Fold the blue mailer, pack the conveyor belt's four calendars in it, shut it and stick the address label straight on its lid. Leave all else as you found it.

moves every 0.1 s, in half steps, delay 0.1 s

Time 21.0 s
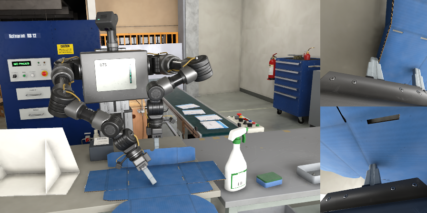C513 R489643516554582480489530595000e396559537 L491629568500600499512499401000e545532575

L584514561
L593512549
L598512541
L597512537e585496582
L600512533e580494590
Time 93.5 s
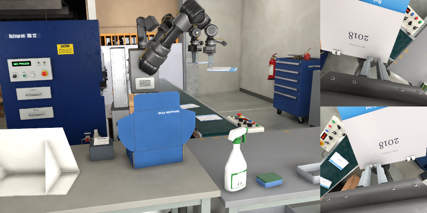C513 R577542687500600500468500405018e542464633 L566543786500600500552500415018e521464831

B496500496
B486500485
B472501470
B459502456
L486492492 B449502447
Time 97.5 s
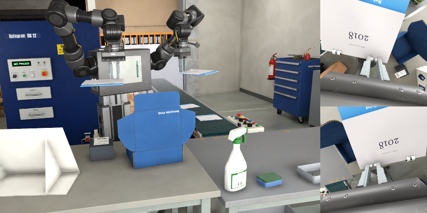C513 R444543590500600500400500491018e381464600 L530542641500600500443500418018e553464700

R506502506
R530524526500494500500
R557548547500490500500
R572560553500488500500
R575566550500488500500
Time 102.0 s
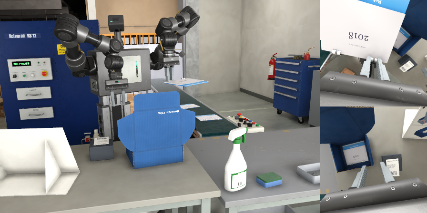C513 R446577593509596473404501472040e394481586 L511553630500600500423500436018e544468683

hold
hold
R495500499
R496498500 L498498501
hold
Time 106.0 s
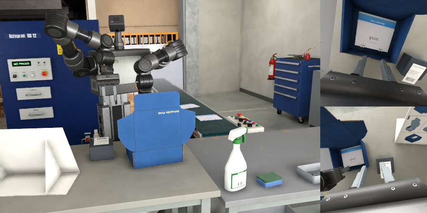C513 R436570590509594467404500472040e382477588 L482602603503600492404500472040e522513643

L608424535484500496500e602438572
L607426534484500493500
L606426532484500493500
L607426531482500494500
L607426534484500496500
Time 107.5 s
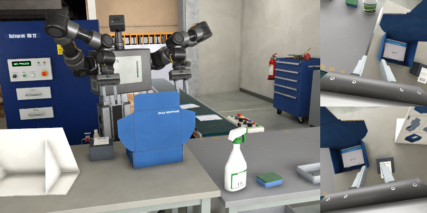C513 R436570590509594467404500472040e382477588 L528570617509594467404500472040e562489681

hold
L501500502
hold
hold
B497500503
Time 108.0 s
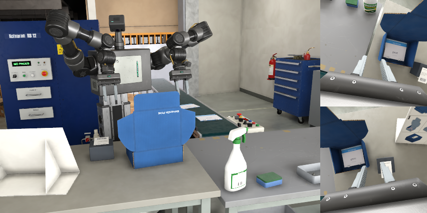C513 R437570591509594467404500472040e383477588 L528570617509594467404500472040e563489681

B488500512
L499498503 B477500524
L499494510 B466499536
R499494510 B456498547
R501496509 L499496510 B448497554
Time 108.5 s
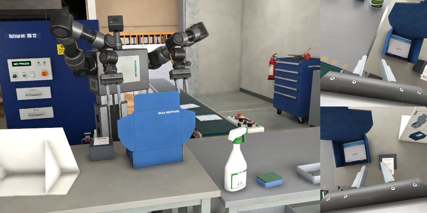C513 R441570601512594469407500464040e385477593 L530570634512594469407500464040e559489697

B441497560
B437496563
L497498499 B434496567
B435496565
B436496563
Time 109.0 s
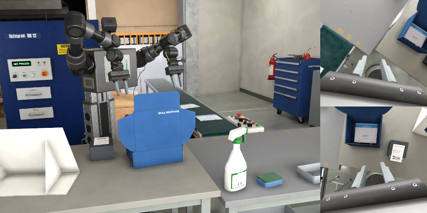C513 R447570633519594472418500443040e396477612 L525570687519594472418500443040e541489753

B440496560
B447497553
B455498544
L501502495 B464498535
B475499525
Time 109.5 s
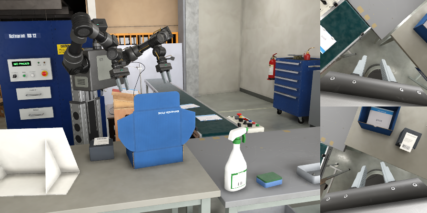C513 R445569662525594476431500428040e400477632 L511570731525594476431500428040e512489800

B486499512
R501502495 L503504493 B498500505
B510500511
R504504495 L504502495 B522500523
R507502500500500500500 B533501536
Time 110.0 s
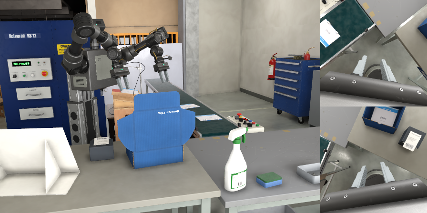C513 R447569666526594478435500424040e402477635 L510570738526594478434500424040e504489810

R509502504 L509504504 B542501547
L508504505 B551502554
R505502501 L504502502 B558503561
B563504567
L504502502 B564504568
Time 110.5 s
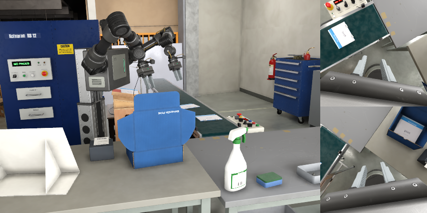C513 R490570672530594483450500413040e447477633 L538570755530594483450500413040e517489823

B566504568
B566504568
R499498503 B564504566
B558504560
B551503552
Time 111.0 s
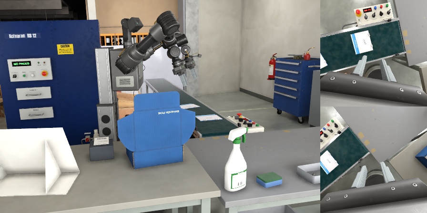C513 R544570693533594491474500404040e511477644 L569570784533594491473500404040e531489845

R493496500 B543502544
L493496497 B534502534
B523501523
R493498497 B512501511
R494498494 L495496496
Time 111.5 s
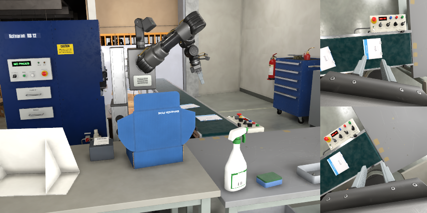C513 R569570709534594495487500401040e548477658 L582571803533594495487500401040e536489860

hold
hold
hold
L504504502
hold
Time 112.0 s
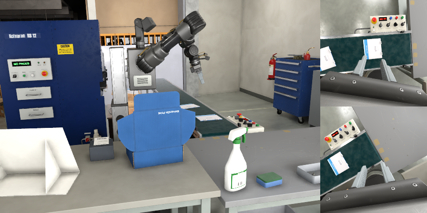C513 R569570708534594495487500401040e549477658 L582570802534594495487500401040e537489860

hold
hold
hold
hold
R507518535496476509500 L499516538496474509500 B500500500
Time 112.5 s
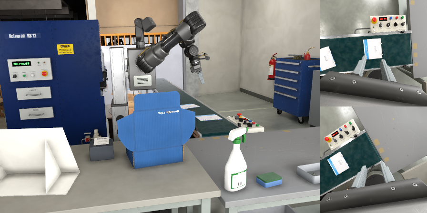C513 R569570708534594496487500401040e549477658 L582570802534594495487500401040e537489860

R513534567493450519500 L498530574493450516500e488510531
R516542584493440523500 L500538593491440520500e483508534
R516542584493438523500 L500538593491438520500e484514535
R513542579492438521500 L497536588493438519500
R512540577494438520500 L495536585494440520500
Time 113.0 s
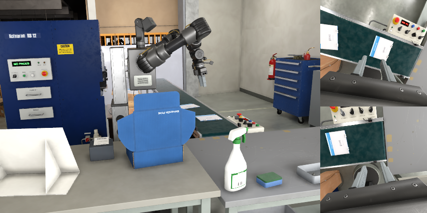C513 R572579726518598501533495406040e558485667 L581578822520598501533495406040e534492867

R513542576495440522500 L498536585494440520500
R513548576494440520500e526534585 L499540587493440519500
R517556578494438513500e519534594 L500544584493440516500
R517562583497436507500e516540596 L498548585494438513500
R519570585501434502500e511548596 L500554589497436507500
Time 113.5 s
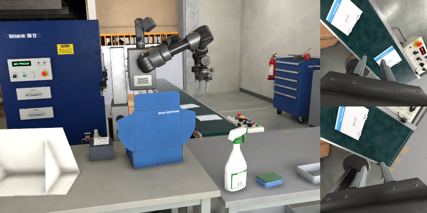C513 R576592747500600500579500439040e566495689 L581589845502600500579499439040e532502877

R520574584502436499500 L501560591501436502500
R522578583501436497500 L502566592502436499500
R522578583501436497500 L504566591500438500500
R522580583502434499500e489572591 L503568590500436500500e488548526
R521572576502438499500e490584576 L504568588502436499500e489550521
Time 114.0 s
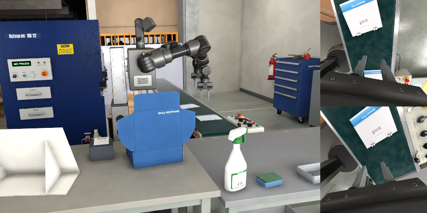C513 R583615772499600499600501500040e566513721 L582608872499600499600501500040e527517887

R512546547502462499500e494562544 L503568590502436499500
R505516516 L503562582502442499500
R500500500501498497500 L501538551502464499500
hold
R501498497
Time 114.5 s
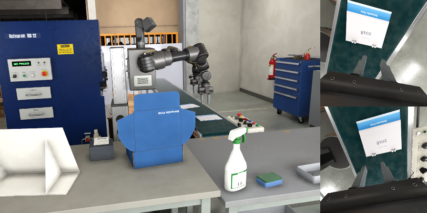C513 R584621778500600500598500518040e565521727 L582621888500600500592500539040e526527889

hold
L500500500500500500500
hold
R499500498
R501502497
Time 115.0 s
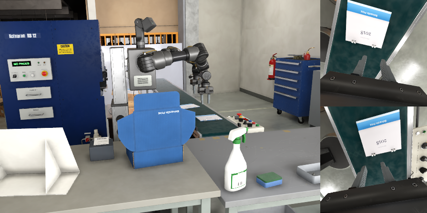C513 R584621778500600500598500518040e565521727 L582621888500600500592500539040e526527890

hold
hold
hold
R499544498e506542499 L499546505
R498588497e507582503 L496590512
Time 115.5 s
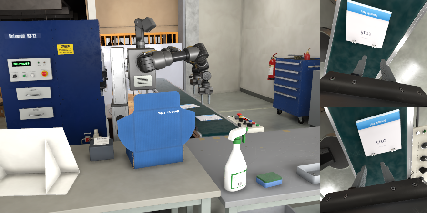C513 R585622778500600500598500518040e565521726 L582621888500600500592500539040e526527890

R498612497e500602507 L497612511
R502606499e492594510 L500606504
R499590498e488578512 L500590500
R496572498e487566510 L496572498
R497548499e490548506 L499548498
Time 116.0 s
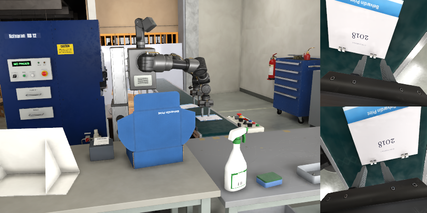C513 R584648777500600500598500518040e564544729 L582648890499600500592501539040e530543885

R500530500500500500460e490532503 L500528500501500497460
L500514500
R500504500
hold
hold
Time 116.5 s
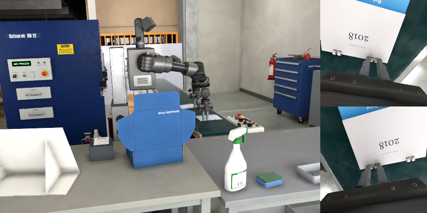C513 R584653777500600500598500518018e562551730 L581653890500600500592500539018e531548884

hold
R500500500 L503502501
R500488500 L503488501
R500466500 L503466501
R500428500 L500430500
R498396497502502499500 L498400497
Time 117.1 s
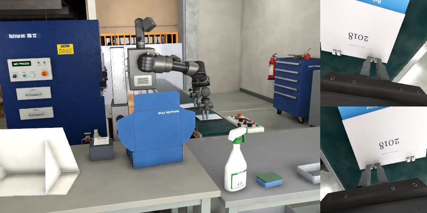C513 R584651777500600499598500518018e563549729 L582651890501600500592499539018e530546885

R497386488502510499500 L493390488501504502500
R496386479500520500500 L491390477499512503500
R495390465499532503500 L492394463499520503500
R493394457501542502500e514418442 L487400452499526503500e485434509
R492394451500546500500e507404442 L484402447501530502500e486432504
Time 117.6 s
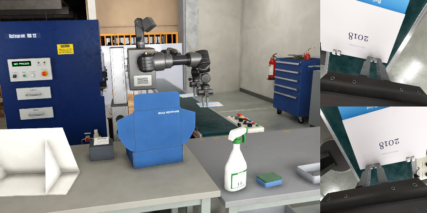C513 R583622773500600500600500504018e569529719 L581624886501600500595499532018e525529891

R489396451500546500500e500406446 L481404446501530502500e487436498
R489396451501546502500e492408444 L483404445498530501500e491432494
R489396451501548502500e486406446 L485404444498530501500e493428488
R491396450498548501500e476404449 L485404444501530502500e493422481
R491396450498546501500e473414448 L485404444501530502500e494420475
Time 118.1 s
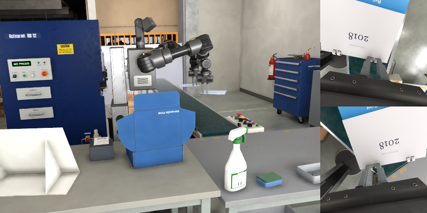C513 R581595760500600501593500462018e568504703 L576598871501600500600499505018e521511891

R489398448500546500500e469418444 L483404445501530502500e493426474
R488400446500548500500e463420443 L483404445498528501500e490422468
R490410445501548502500e460424445 L483408440498530501500e490424464
R490424445501550502500e459436448 L481412434501532502500e490424460
R489440448500550500500 L480422428501538502500e491428454
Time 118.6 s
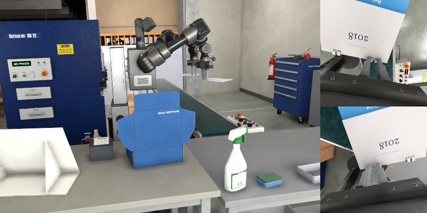C513 R578568747500600500568500427018e559482689 L572573856501600500598499478018e518490884

R491452450500550500500 L479430424500544500500e491436454
R492460451498550501500e472468458 L478440417500546500500
R492462451498550501500e466466460 L478446413498548501500
R489460451500550500500e469472453 L475446412499548503500
R488462446500550500500e467474452 L474446411500548500500
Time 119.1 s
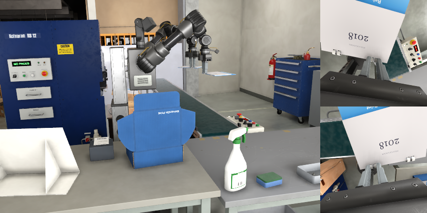C513 R576555733500600500527500404018e551473676 L567555835501600500581500442018e516475872

R490462445500550500500e461470458 L475446408500548500500
R488462446500548500500e463476459 L476452414500546500500
R489460448499550498500e463478459 L485468448500530500500
R490464452497546499500e460474468 L495488484
R495478473498528501500e469480484 L501500502498500501500
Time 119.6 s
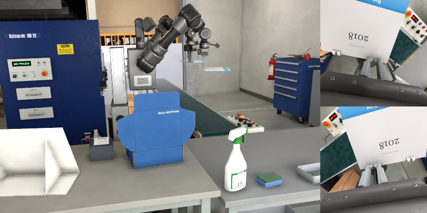C513 R573545719500600501481501402018e542466664 L560542814501600500552500415018e516465859

R499492494 L500502504
hold
hold
hold
hold
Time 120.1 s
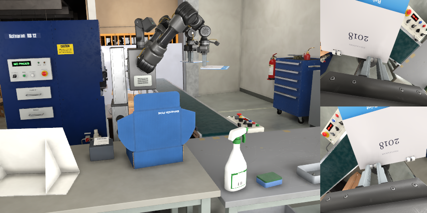C513 R572543715500600500469500405018e538464661 L561543815500600499552500415018e516465860

L499498498
R498498501 L501498497
hold
hold
hold
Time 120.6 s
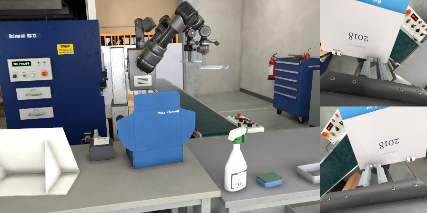C513 R572542715500600500469500405018e538464661 L561542814500600500552500415018e516465859

hold
B498500497
B494500489
R498498497499502498500 B487500477
B480501464
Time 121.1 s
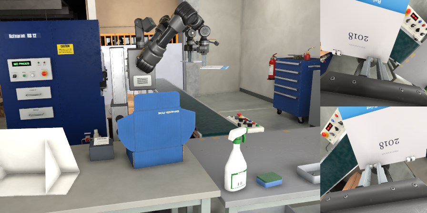C513 R571543714499600500468500405018e535464660 L561543813500600499551500414018e516465858

L494496494 B474501453
R492498495 B469502445
L499498498502500499500 B464502436
B462502431
R497498499 B460503427
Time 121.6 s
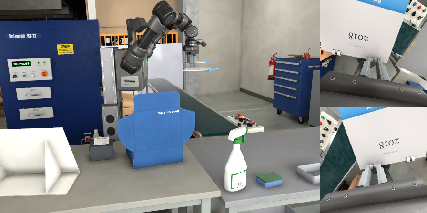C513 R546543691500600500450500414018e502464646 L555542791500600500534500406018e520465844

B458503423
L497498499 B457503424
L496498500 B459503428
B461503431
B464502437
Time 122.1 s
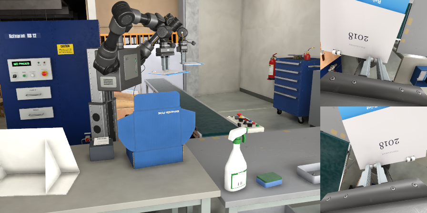C513 R502543668500600500428500431018e448464637 L539542761500600500506500400018e521465822

B469502445
B474501453
R503500501 L503500501 B480501464
R504500502 B487501476
L504500502 B494501488
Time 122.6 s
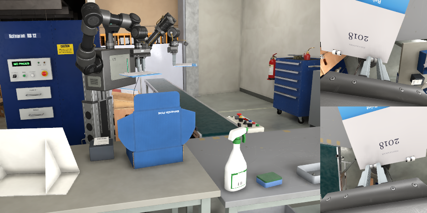C513 R469542660500600500415500447018e410464640 L524542744500600500487500401018e518465807

R508500502 L507502503 B502501492
B512500484
R503502498 B523500470
L502502492 B533499456
B543498444
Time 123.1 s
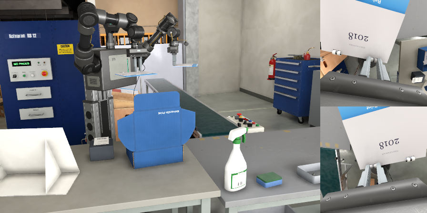C513 R467542656500600499413500451018e406464638 L525542737500600499481499402018e523465799

R499502491 B550497435
L501500495 B555497430
L499498498 B560496424
B561496422
R498500497 B561495423
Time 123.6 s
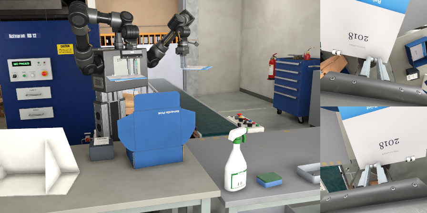C513 R460542625500600500404500473018e397464623 L536542690500600500459500409018e548465752

B559496427
B555496432
B549497439
B541497450
B532498461
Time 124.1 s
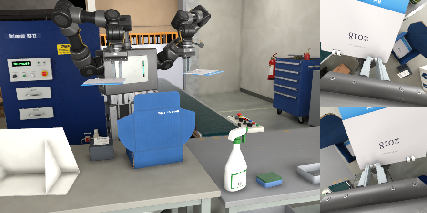C513 R445543594500600500400500500018e383464609 L535543636500600500436500423018e563465693

B521499475
R500496507 L501498509 B510499489
R503494510
hold
hold
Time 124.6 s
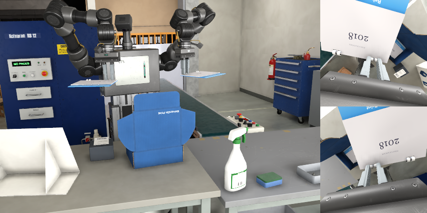C513 R438543585500600500400500508018e378464606 L532543619500600500430500429018e564465674

hold
L500500496
hold
hold
hold
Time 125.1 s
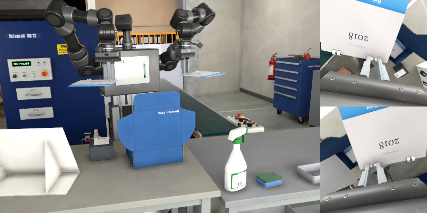C513 R438543585500600500400500508018e378464606 L532543620500600500430500429018e565465674

hold
R499500498
R507506508500498500500 B500500500
R535524535500490500500
R560544560500482500500
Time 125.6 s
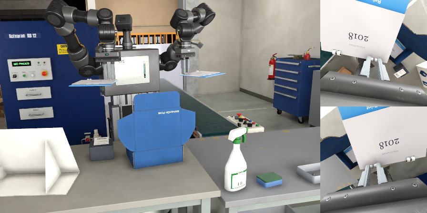C513 R439543586500600500400500508018e378464605 L532542620500600500430500429018e565465674

R571554567500478500500
R572558561500478500500
R571564548500480500500e583520483
R573574535500482500500e590528483
R574578525499482498500e591540480
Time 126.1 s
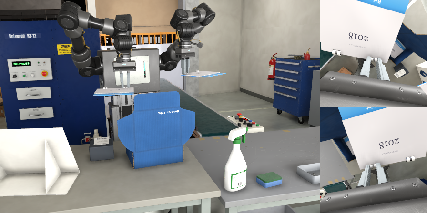C513 R457557601499600500401499489018e396468600 L532542620500600500430500429018e565465674

R572582519499482498500e591548480
R571584518500486500500e591552485
R569586517500490500500e590556490
R564588517499492498500e585562493
R561590517e582566497
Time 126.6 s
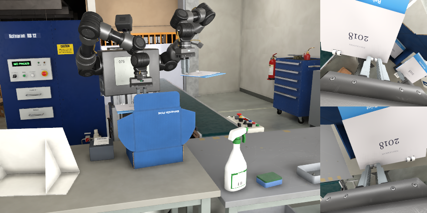C513 R475579607499600500403499476018e421481596 L532542620500600500430500429018e564465674

R560590515e578568502
R558592511500498500500e572572503
R549596500504498502500e561580500
R538600489508500502500e543584493
R523604479510500501500e528588488
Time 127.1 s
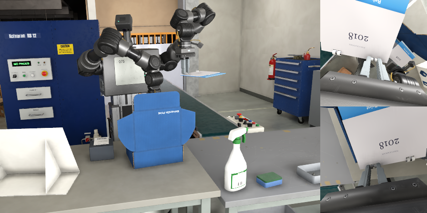C513 R491604610499600502404499472018e441501596 L532542620500600500430500429018e564465674

R509606476508500502500e515602482
R501608483505500501500e509612483
R498600492e503608489
R498568497
R496536498497502499514
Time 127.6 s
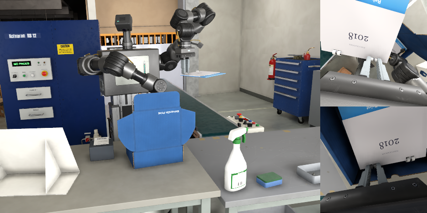C513 R495632607497599510404500472018e446527592 L532542620500600500430500429018e565465674

R499512498
hold
hold
R499484498
R499436498495500499500
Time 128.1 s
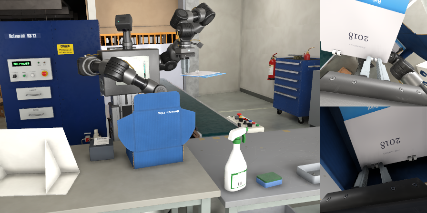C513 R494637607498600509404500473032e446532592 L532542620500600500430500429018e565465674

R495392499489500497508
R485372498486500497500
R467380492489500497500e460400496
R437396482e432408485
R412414474
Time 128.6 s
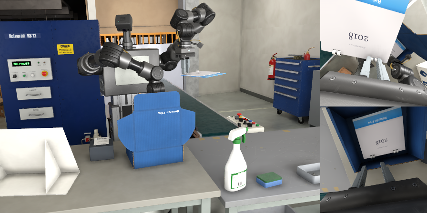C513 R491611606500600500404500473040e439511591 L532542620500600500430500429018e565465674

R398422471
R393426469 L485506498500504500500
R393426469 L450524495500516500500
R394428471e380444498 L420544492499526498500
R393430469e381446509 L406554487499530498500
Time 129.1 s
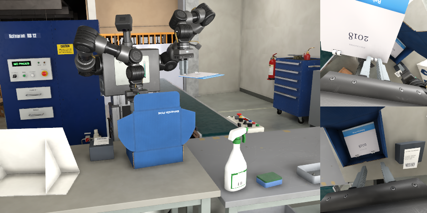C513 R466590599501600499404501473040e411494585 L528545620500600500426500432018e563466672

R393430469e378452515 L406556484500530500500
R393426469e376458523 L411564481500528500500
R407436474e394468527 L419570481500526500500
R445464487 L424574478500524500500
L427578476498524501500
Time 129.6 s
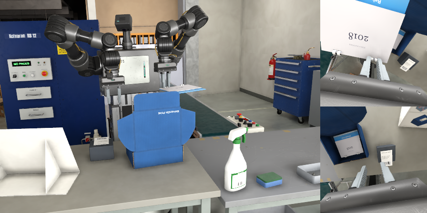C513 R439571591501600499404501473040e379482590 L504561615501600500411501454018e550471653

L433580475498520501500
L434582477498518501500
R500498500 L433584478e436554445
L432584480500504500500e434558449
L435586481500504500500e434562453
